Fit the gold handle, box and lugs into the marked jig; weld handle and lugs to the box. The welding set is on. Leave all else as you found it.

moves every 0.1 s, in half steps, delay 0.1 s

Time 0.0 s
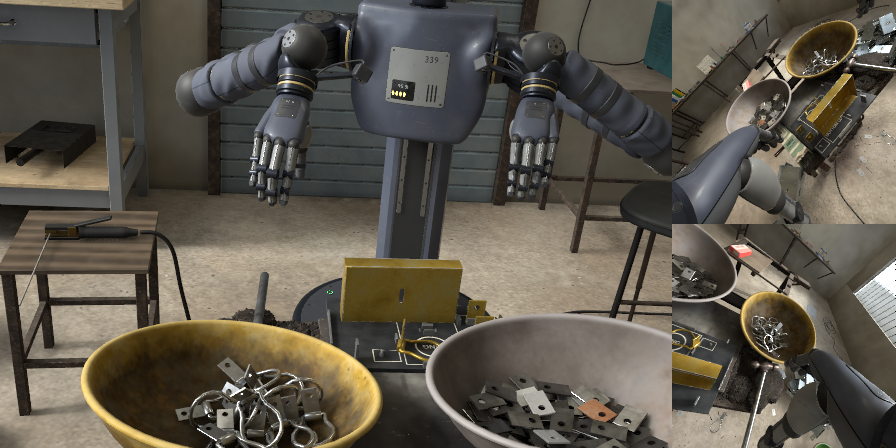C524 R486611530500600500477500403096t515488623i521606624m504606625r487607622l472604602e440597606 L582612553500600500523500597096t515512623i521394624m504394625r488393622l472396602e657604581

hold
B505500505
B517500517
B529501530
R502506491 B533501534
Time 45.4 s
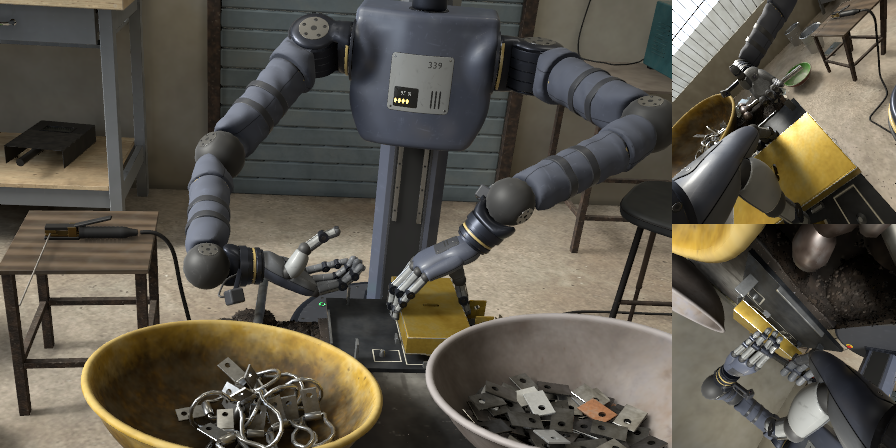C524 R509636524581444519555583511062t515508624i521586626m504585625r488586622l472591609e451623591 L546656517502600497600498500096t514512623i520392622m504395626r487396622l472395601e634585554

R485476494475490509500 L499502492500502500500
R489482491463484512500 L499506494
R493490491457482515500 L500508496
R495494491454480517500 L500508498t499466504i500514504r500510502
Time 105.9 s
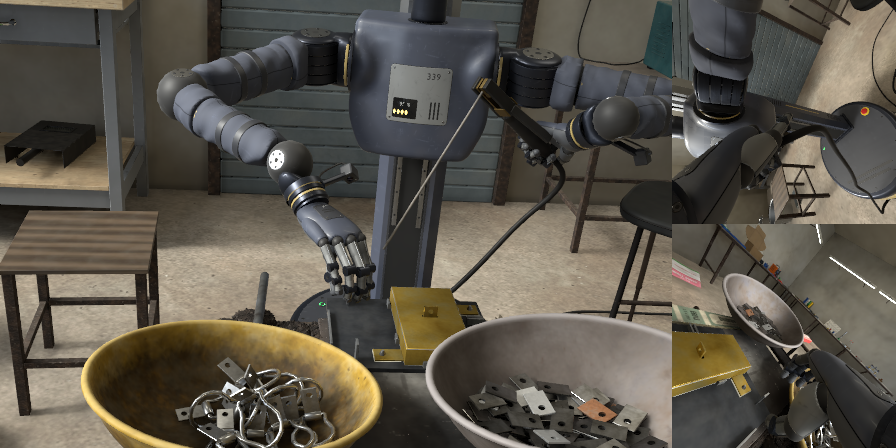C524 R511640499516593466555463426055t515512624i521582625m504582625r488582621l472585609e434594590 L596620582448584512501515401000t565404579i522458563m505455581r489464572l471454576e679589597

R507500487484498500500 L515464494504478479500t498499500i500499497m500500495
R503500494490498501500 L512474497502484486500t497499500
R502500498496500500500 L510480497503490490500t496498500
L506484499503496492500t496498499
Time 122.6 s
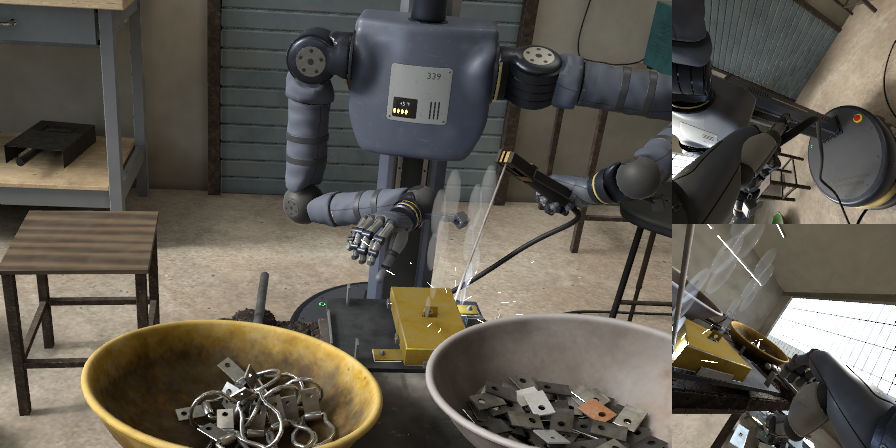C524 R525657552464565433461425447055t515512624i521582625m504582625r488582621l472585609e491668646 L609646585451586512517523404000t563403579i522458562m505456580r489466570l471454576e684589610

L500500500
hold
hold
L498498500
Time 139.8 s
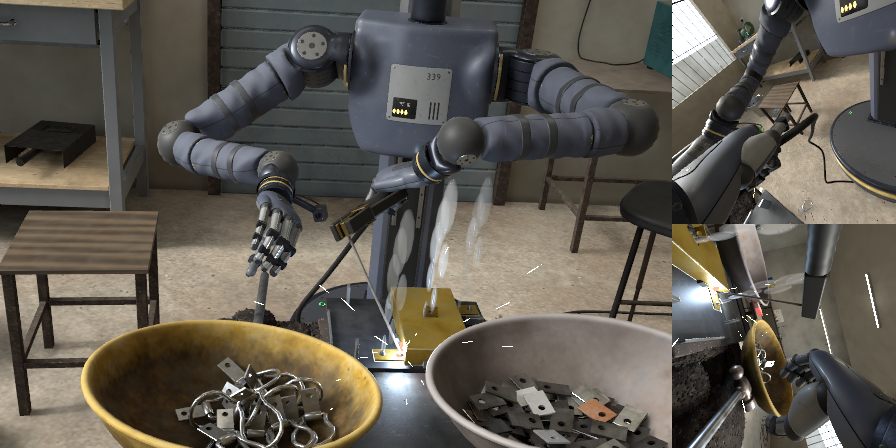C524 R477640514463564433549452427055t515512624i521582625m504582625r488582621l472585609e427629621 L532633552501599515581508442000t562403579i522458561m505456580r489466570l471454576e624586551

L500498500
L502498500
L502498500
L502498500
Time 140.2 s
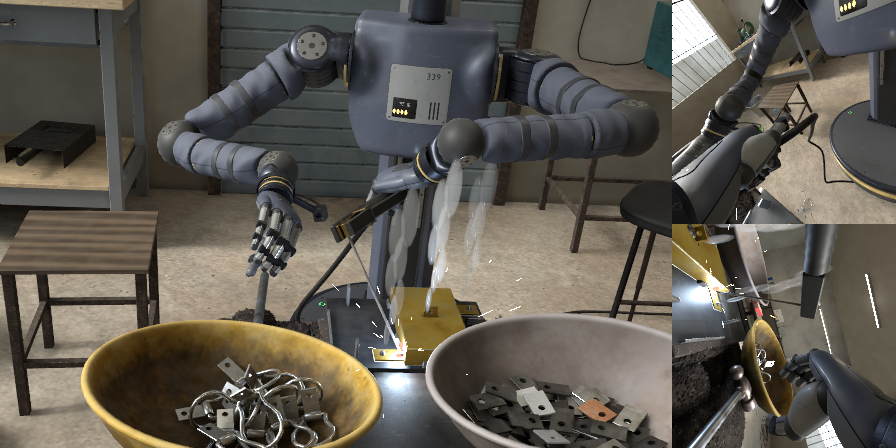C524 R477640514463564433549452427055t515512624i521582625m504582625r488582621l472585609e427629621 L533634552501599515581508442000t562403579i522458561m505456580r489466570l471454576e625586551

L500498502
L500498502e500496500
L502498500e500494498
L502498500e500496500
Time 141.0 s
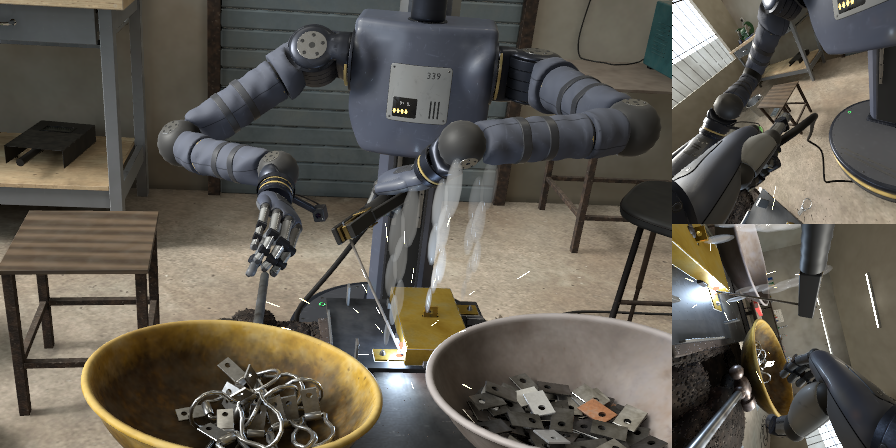C524 R477640514463564433549452427055t515512624i521582625m504582625r488582621l472585609e427628621 L533635552501599515581508442000t562403579i522458561m505456580r489466570l471454576e625586551

hold
L502498500
hold
L502498502
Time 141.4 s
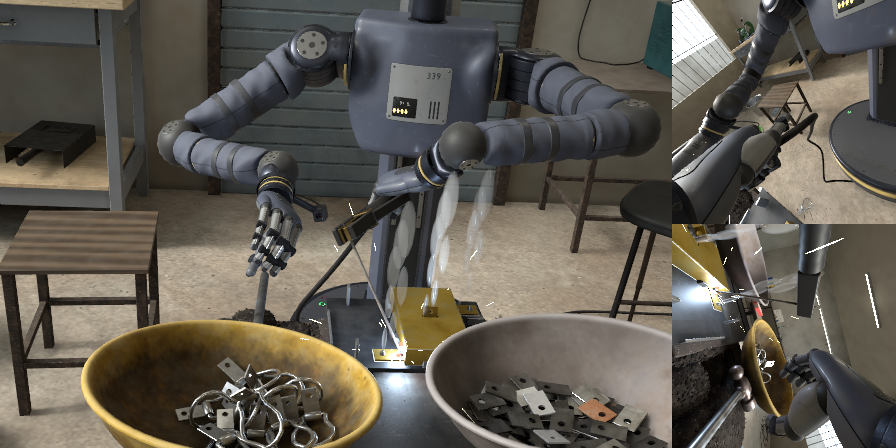C524 R477640514463564433549452427055t515512624i521582625m504582625r488582621l472585609e427628621 L533635552501599515581508442000t562403579i522458561m505456580r489466570l471454576e625586551

hold
L500498500
L500498500
L502498500
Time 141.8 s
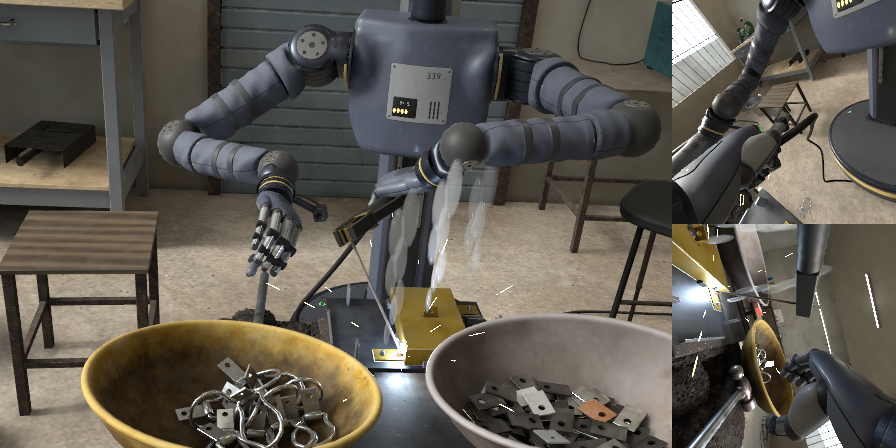C524 R477640514463564433549452427055t515512624i521582625m504582625r488582621l472585609e427628621 L534636552501599515581508442000t562403579i522458561m505456580r489466570l471454576e626586552

L502498502
L502498502
L502498500
L502498500
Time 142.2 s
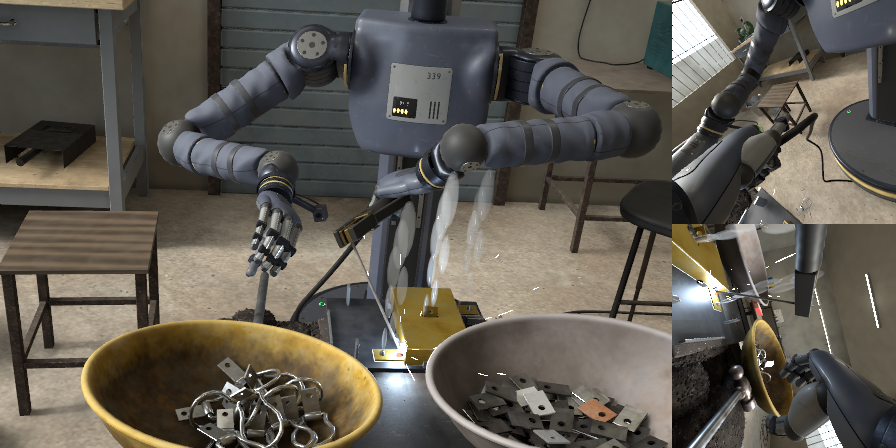C524 R477640514463564433549452427055t515512624i521582625m504582625r488582621l472585609e427628621 L534636552501599515581508442000t562403579i522458561m505456580r489466570l471454576e626587552

L502498500
hold
L502498502
hold
L502500500
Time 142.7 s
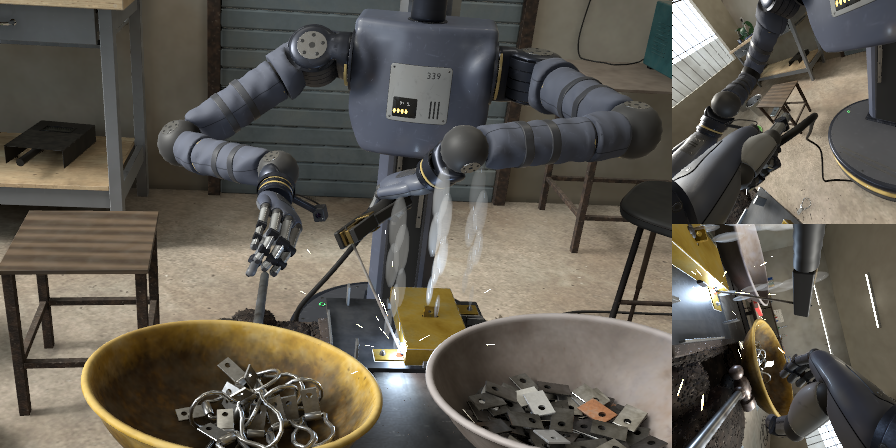C524 R477640514463564433549452427055t515512624i521582625m504582625r488582621l472585609e427628621 L534637552501599515581508442000t562403579i522458561m505456580r489466570l471454576e626587552

hold
hold
L500498502
L502498502
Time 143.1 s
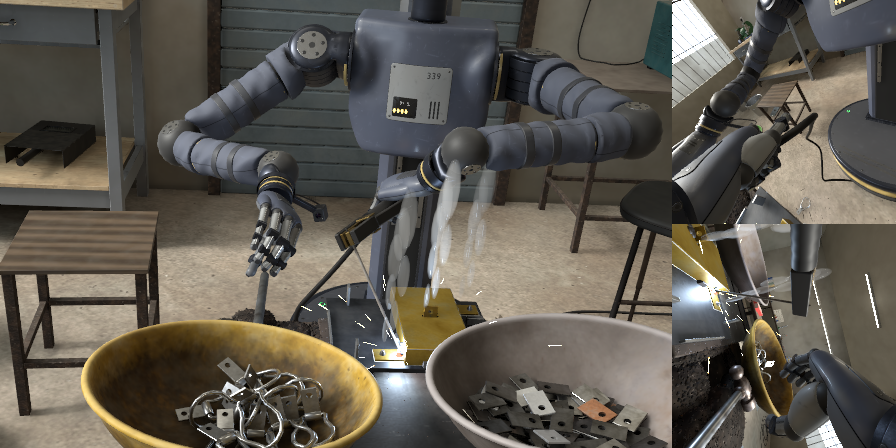C524 R477640514463564433549452427055t515512624i521582625m504582625r488582621l472585609e427628621 L534637552501599515581508442000t562403579i522458561m505456580r489466570l471454576e626587552

hold
L502498500
hold
L502498500
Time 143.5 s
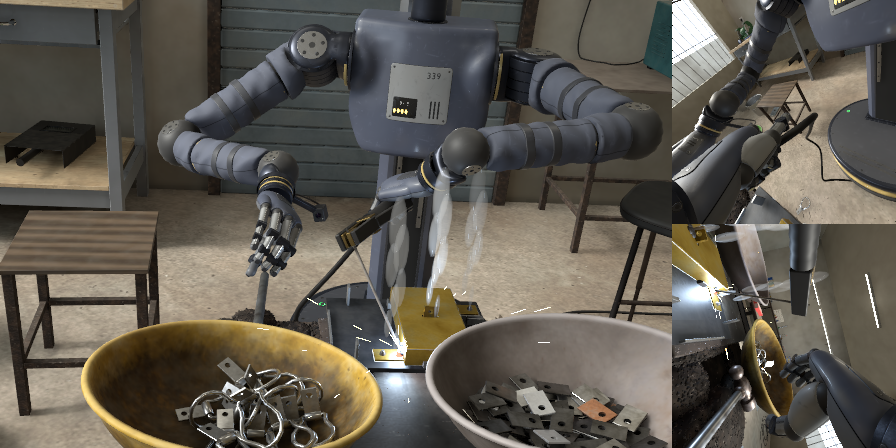C524 R477640514463564433549452427055t515512624i521582625m504582625r488582621l472585609e427628621 L535637552501599515581508442000t563403579i522458561m505456580r489466570l471454576e627588552

L502498500
hold
L502498502
L498496502
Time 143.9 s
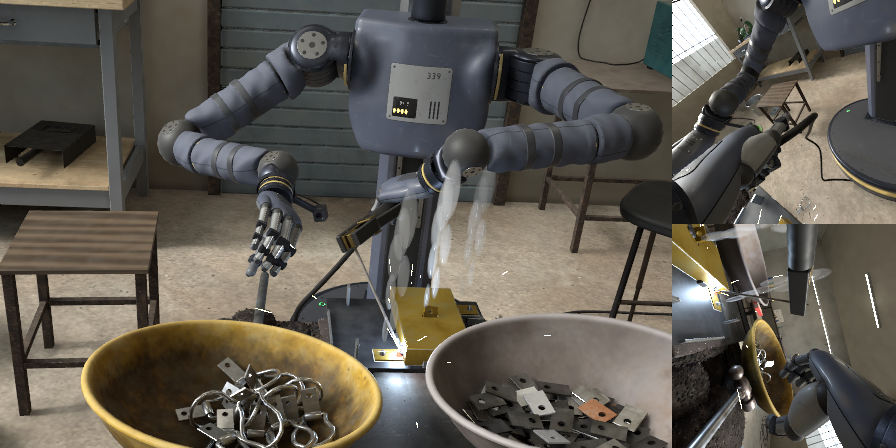C524 R477640514463564433549452427055t515512624i521582625m504582625r488582621l472585609e427628621 L535638552501599515581508442000t562403579i522458561m505456580r489466570l471454576e627588552

L481476508
L465456512
L471462509
hold
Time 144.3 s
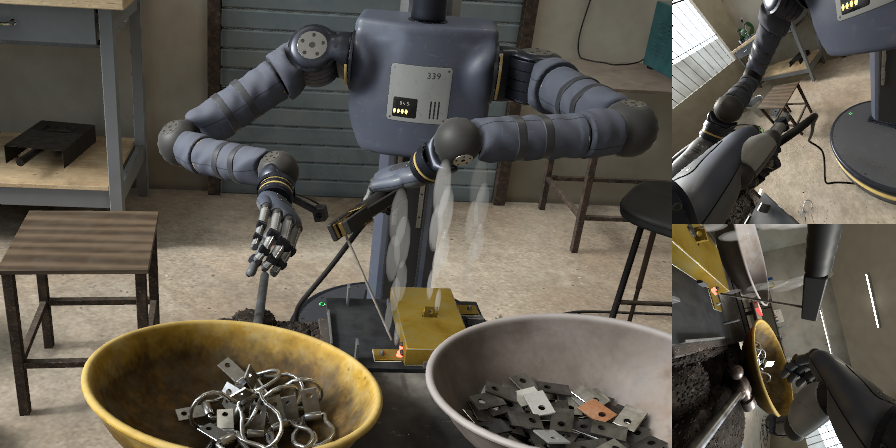C524 R477640514463564433549452427055t515512624i521582625m504582625r488582621l472585609e427628621 L530632554501599515581508442000t563403579i522458561m505456580r489466570l471454576e623585551

hold
L502496500
hold
R500498500t500501500r500498500l500497500 L500494502
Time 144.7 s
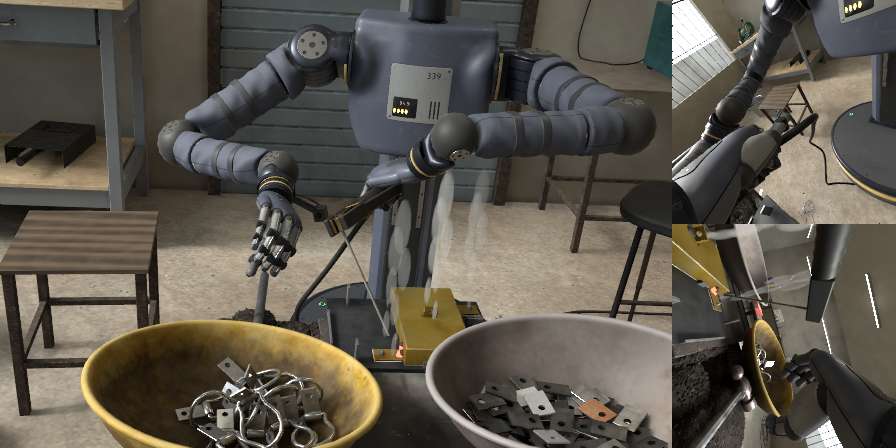C524 R477640514463564433549452427055t515512624i521582625m504582625r488582621l472585609e427628621 L530632553501599515581508442000t563403579i522458561m505456580r489466570l471454576e623585551

R496494500502500496500t500508500i500496500m500498500 L500486502498502502500e498488500
R490490503505498491500t500503500i500498500e486480504 L500476504498504502500e498484500
R482484504510494485500t500510499i500494500m500496500 L499470508496508504500e498484500
R477478507516492478500t500498500i499500500m500499500 L500468514497512506500
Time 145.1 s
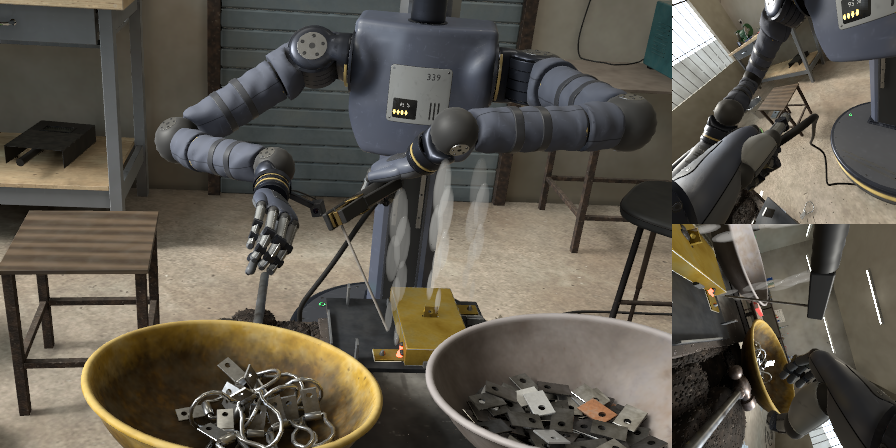C524 R476639514466568434548452426048t515516624i521579625m504580625r488580622l472582609e426627621 L530629554501599515580508440000t562403579i522458561m505456580r489466570l471454576e623584551

R471474509521492473500i500501500 L502470522495518509500r499500496
R465466510525490469500 L501468526491526511500
R461464514528490467500 L502476532489532511500
R462462516532490466500 L502484538489534513500
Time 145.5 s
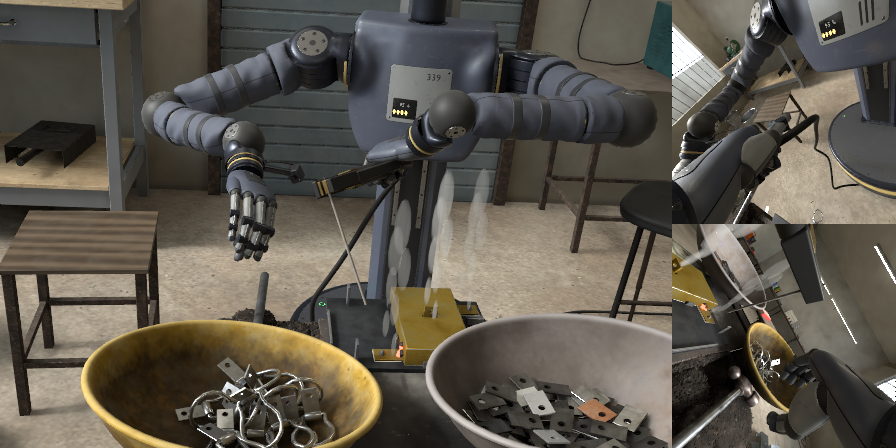C524 R470634516486582445544455422049t515515624i521579625m504579625r488580622l472581609e419615624 L530624558497599510569510428000t562403579i522458561m505456580r489466569l471455576e622582551

R466462518535492468500 L504492538489536513500
R472462521537494472500e493474505 L506496536488536515500e496502498
R477462525539496475500e495466494 L506500536488536515500e496502498
R483466526542496477500e496464486 L508504535487536514500e496506498
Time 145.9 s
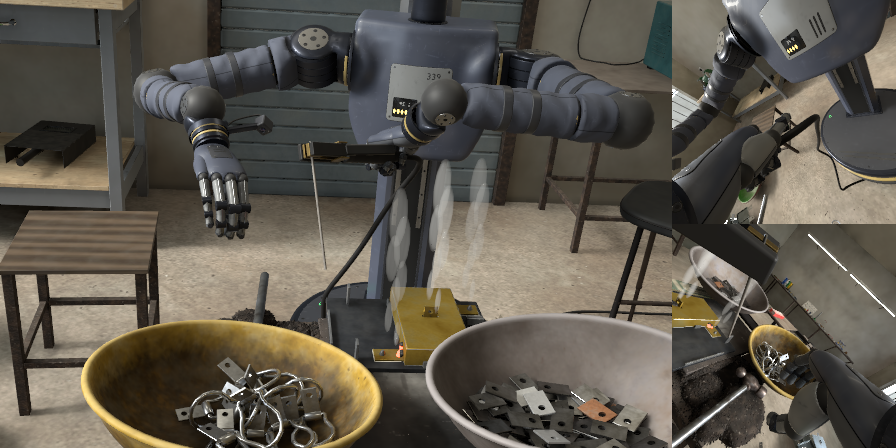C524 R463626522510595472539470413050t515515624i521579625m504579625r488580622l472581609e414602627 L530623567488599502543507410000t563403579i522458561m505456580r489466569l471455576e621583551

R487466528542498481500e499480488 L510510531487536512500e494510499
R495472531545500485500e507488471 L509514529487536512500e494510501
R500476532545504489500e508486467 L509518527487536512500e496510496
R504482534545508493500e510484465 L511526523485536512500e496512498
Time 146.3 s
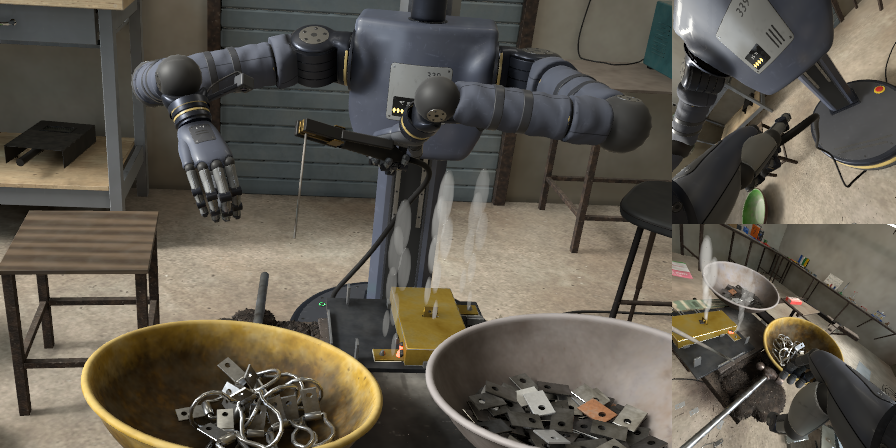C524 R462619529521598502536494407050t515514624i521579625m504579625r488580622l472581609e415598621 L532627573480598496517500402000t563403579i522458561m505456580r489466569l471455576e620585550

R510488535546510497500e512484462 L512534519483536510500
R516494534546512501500e512484464 L512540515483536508500
R520502538545514505500 L509546511483536508500
R525506539543516507500 L507554505483536506500
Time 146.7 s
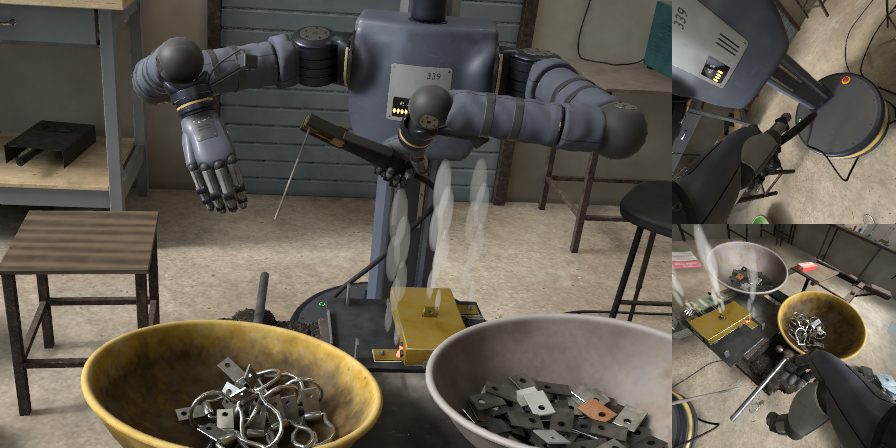C524 R464618537523593529529522407050t515514624i521579625m504579625r488580622l472581609e417595616 L534634576473596491494489401000t563403579i522458561m505456580r489466569l471455576e619587550

R529514541541518509500 L504562502480534504500
R533522543542518511500 L502568496480534502500e482518498
R535530544540520514500 L499574490480534502500i500499497e476518499
R537536546538522514500 L494578485478534500500e472522499
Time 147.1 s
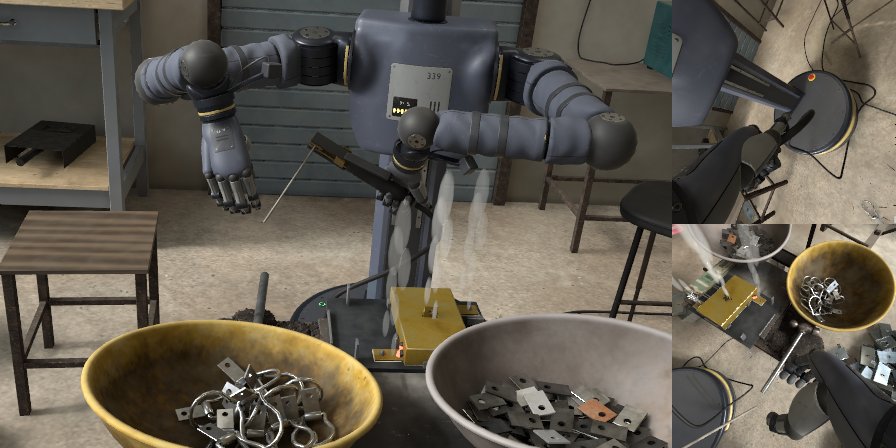C524 R471621547523581554514552416050t515514624i521579625m504579625r488580622l472581609e420594610 L534649575467593484470474408000t563403579i522458561m505456580r488466569l471454576e616592550

R540542548536522516500 L490584481478534499500e464524498
R542548550536524518500 L487588477478532499500
R544554551536526518500 L487588473479532496500
R544556551534526518500e512502483 L485584474479530496500
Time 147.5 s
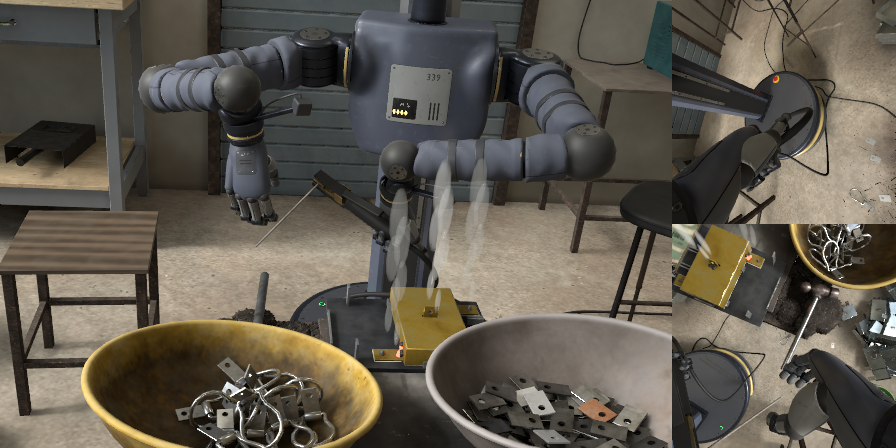C524 R479630558525567570493573432050t515514624i521579625m504579625r488580622l472581609e422596605 L531668570464591478448461424000t563403579i522459561m505456580r488466569l471454576e608597549

R544562553533526520500e512500483 L485574476481526496500
R546564553531526523500e514504480 L486560479486520498500
R548568553531528521500e516506478 L490542485492514499500
R548566549527528521500 L495528491494510499500
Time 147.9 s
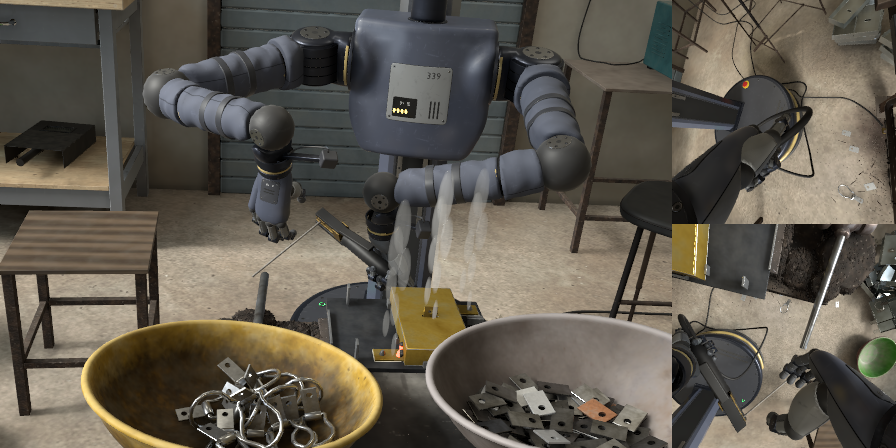C524 R489643570530553579469584455050t515514624i521579625m504579625r488580622l472581609e425598601 L528683565463589473434455440000t563403579i522459561m505456580r488466569l471454576e599603551

R547562545524524519500 L498512496
R547556539520520516500
R539546528514516513500
R534534518509510509500
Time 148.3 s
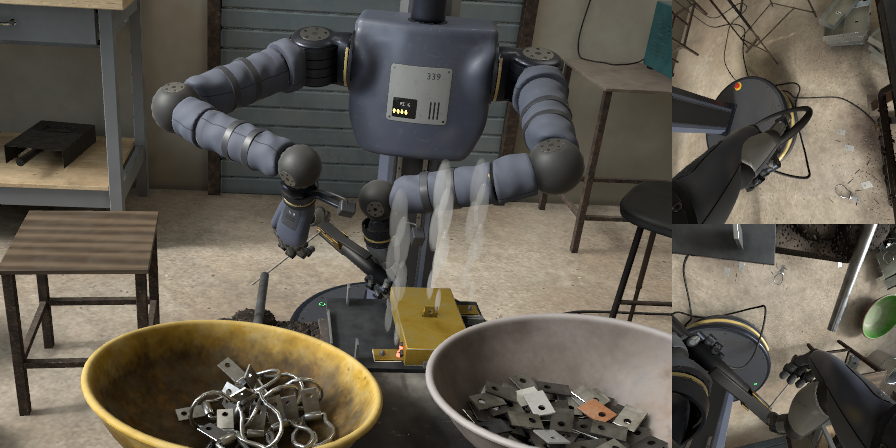C524 R499656579537544582452585476050t515514624i521579625m504579625r488580622l472582609e430603597 L528686564463589472431454444000t563403579i522459561m505456580r488466569l471454576e597605551

R525522511504506504500
R517512504 L500498500
R508506501500500500500
hold
